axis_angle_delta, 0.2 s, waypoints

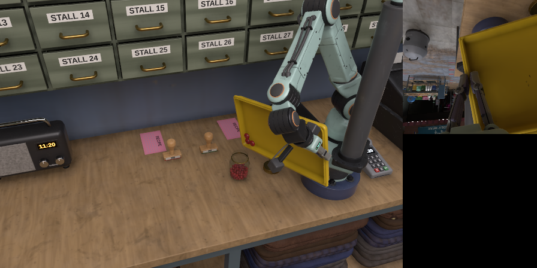R 16 205 252, -37 -60 -71, 91 -37 -15, 4. Camera -48 895 782, 39 -70 -60, -87 -49 -1

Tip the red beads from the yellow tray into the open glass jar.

position: 0.4 0.9 -0.3; rotation: -0.96 0.27 0.00 4.2; gripper: 0.0
